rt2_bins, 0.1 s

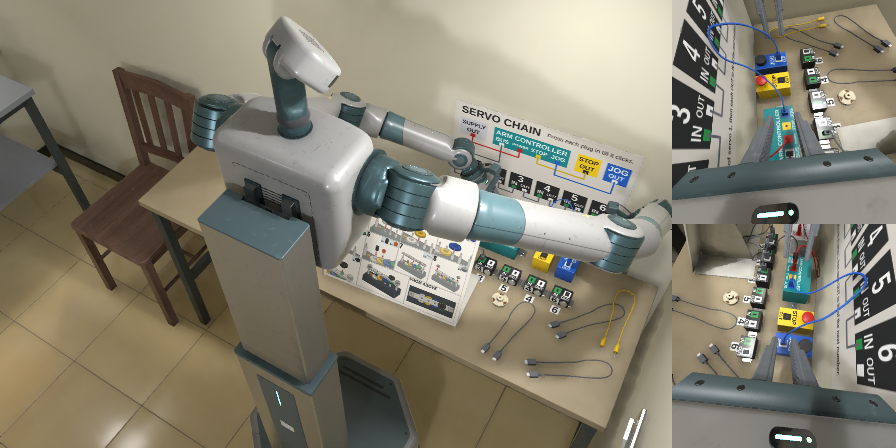R 552 -526 118, -3 55 -84, 100 1 -3, 23. L 554 -305 115, 0 -59 -81, -100 -1 0, 38. Base. Camera -666 -629 1528, 52 40 -75, 53 -84 -8

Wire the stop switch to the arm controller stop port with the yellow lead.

0 125 126 140 122 127 120 206 125 131 143 129 128 127 169 128 128 128
